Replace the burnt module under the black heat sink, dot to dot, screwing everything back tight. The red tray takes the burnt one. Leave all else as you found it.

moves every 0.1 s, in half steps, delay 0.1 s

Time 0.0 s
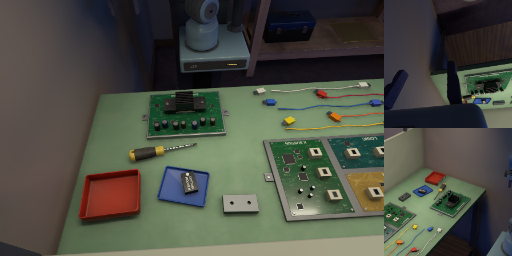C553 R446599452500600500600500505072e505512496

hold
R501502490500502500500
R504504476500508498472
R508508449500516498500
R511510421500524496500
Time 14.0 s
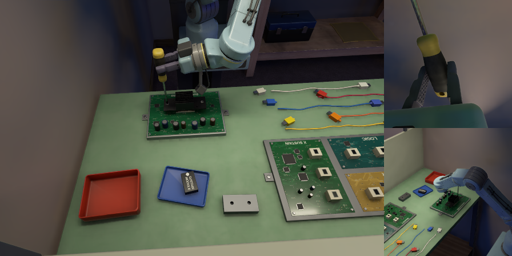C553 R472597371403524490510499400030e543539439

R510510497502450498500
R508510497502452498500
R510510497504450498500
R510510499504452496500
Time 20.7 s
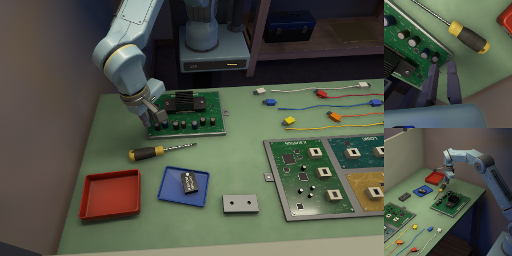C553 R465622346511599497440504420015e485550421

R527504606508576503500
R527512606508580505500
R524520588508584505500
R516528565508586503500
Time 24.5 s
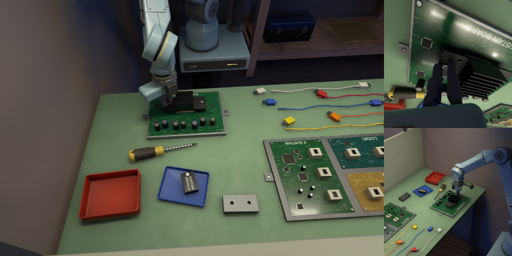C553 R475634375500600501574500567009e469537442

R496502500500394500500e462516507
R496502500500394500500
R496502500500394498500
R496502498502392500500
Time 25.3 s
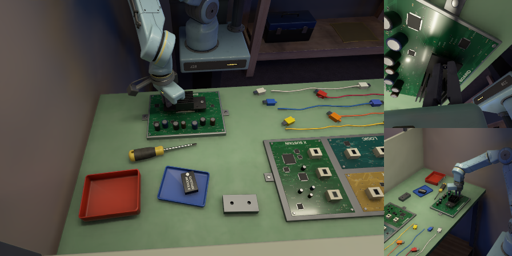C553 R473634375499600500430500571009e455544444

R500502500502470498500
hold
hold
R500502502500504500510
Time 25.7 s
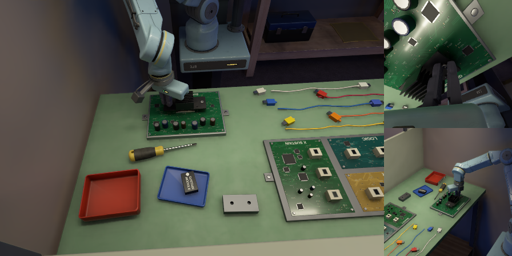C553 R473634375500600500413500550009e452547444

R498502504500522500506
R498500504500546500500
R500498504500572500500e530476499
R505500506500590500500
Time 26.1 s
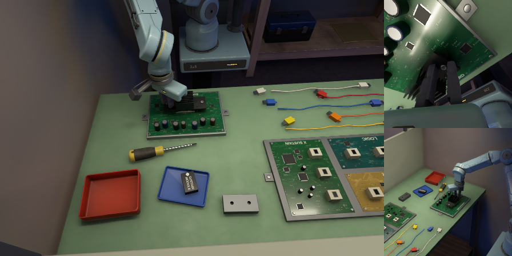C553 R473634376500600500423500564015e453545445

R506498503500600500500
R506500501500604500500
R506500499500606500500
R506500499500608500500
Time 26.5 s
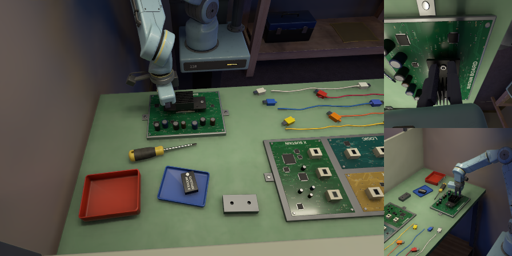C553 R474634376500600500486500599015e461540444

R506498499500608500500
R508498497500610500500e532488495
R508500495500612502500e532490493
R503502494500610502500
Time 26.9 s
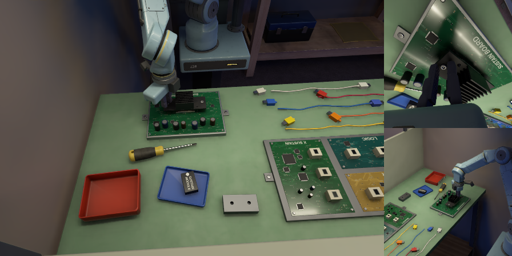C553 R475634376501600500563499578015e468537443

R503500494500612500500
R501500494500612500500
R501500492500614500500
R499498492500612500500
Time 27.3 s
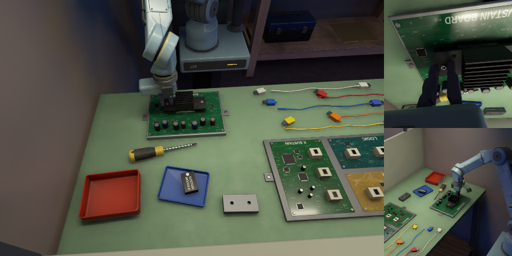C553 R476634375500600500600500505015e475535441

R495498494500614500500
R495500494500616500500
R495502494500616500500e527500490
R494500497500614500500
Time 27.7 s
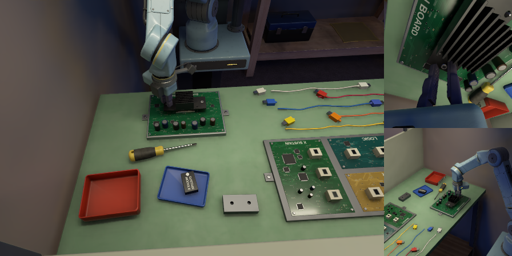C553 R475634373500600500568500426015e483534439

R492500499500616500500
R494500499500618500500
R492500501500616500500
R492500503500614500500
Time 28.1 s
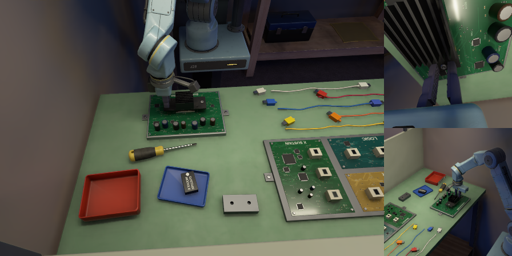C553 R474634373500600500486500401015e490534437

R494500505500616500500e528500494
R496500504500616500500
R497500506500616500500
R499502508500616500500
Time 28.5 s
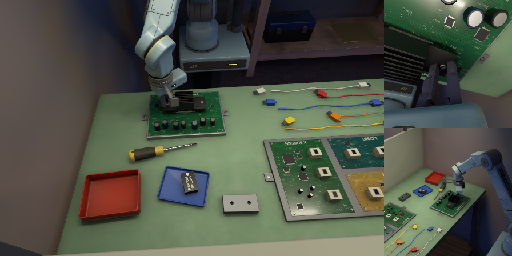C553 R472634373500600500415500447015e497534435

R499502508500612500500
R503500506500588500500
R504500502500558500485
R502500500500510500500e498498502
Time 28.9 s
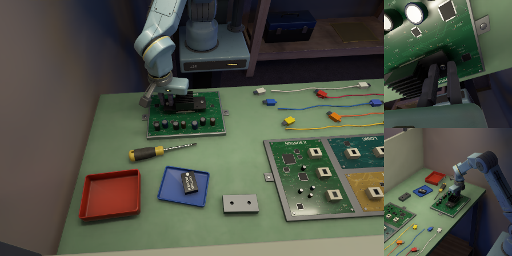C553 R472634375500600501403500524015e505535433

R502500498500464500500
R500500496498422500500
R500500496500396500500
R502500496500384500500
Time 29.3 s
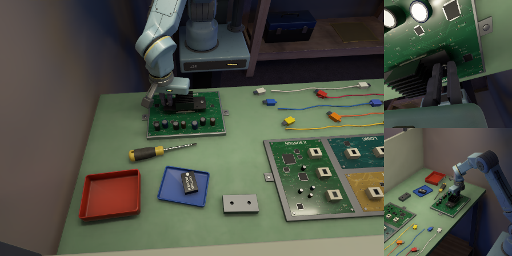C553 R473634375500600500400500504009e503535434

R502500496500384500500
R502500498500382500500e459498510
R504500498500382500500
R504500498500384500500
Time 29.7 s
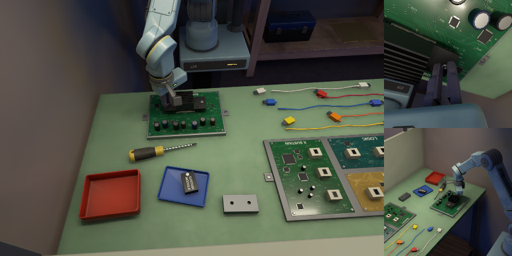C553 R473634374500600500433500426009e495534436

R504500500500382500500
R504500500502384500500
R504500502500384502500
R504500502500384500500e463502511
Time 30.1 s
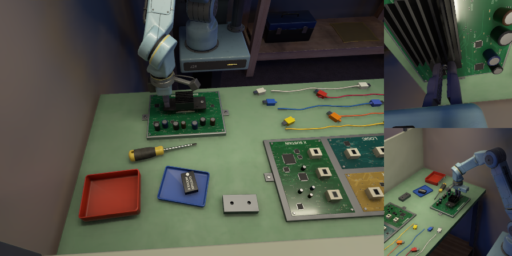C553 R474634373500600500515500401009e487534437

R502500504500384500500
R502500504500382500500
R500500504500382500500
R500500504500386500500
